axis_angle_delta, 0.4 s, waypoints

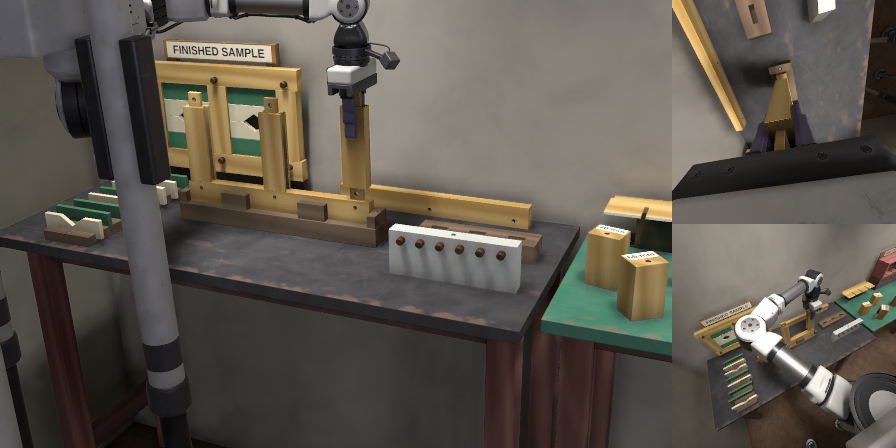R 706 -162 219, 0 0 -100, -100 0 0, 22. Base. Camera -643 -821 630, 82 43 -37, 45 -89 -4

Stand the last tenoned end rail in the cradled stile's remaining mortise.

position: 0.1 0.0 -2.1; gripper: 0.1
base: 0.0 0.0 0.0
